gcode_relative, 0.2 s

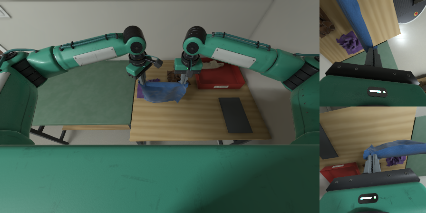R 537 -116 342, 1 2 -100, -3 100 2, 3. L 535 81 344, 0 -2 -100, -80 59 -1, 3. Base. Head 0 60. Camera 124 0 815, 50 0 -87, 0 -100 0

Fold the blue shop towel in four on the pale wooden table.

T1 G91 G1 X-18.4 Y0.1 Z-0.6 A-0.6 B-0.1 C2.0 S4.7
T2 G91 G1 X-19.0 Y-0.9 Z-1.4 A0.2 B0.0 C3.2 S3.9
